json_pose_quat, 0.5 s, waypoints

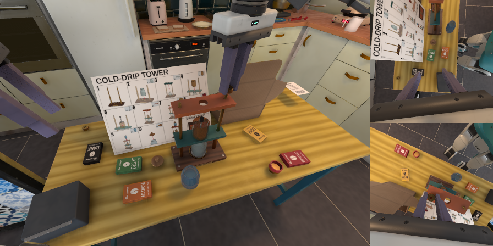R 512 -58 301, 0 0 -100, -62 78 0, 25. L 342 336 295, 12 -17 -98, -82 -58 0, 71. Base. Head 8 46. Camera 150 11 523, 69 10 -72, 14 -99 0
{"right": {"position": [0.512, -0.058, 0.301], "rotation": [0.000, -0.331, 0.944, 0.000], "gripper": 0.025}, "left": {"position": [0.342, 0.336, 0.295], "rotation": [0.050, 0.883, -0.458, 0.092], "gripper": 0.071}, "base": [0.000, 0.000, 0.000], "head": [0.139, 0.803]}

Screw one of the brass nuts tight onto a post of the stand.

{"right": {"position": [0.512, -0.057, 0.288], "gripper": 0.020}, "head": [0.137, 0.803]}
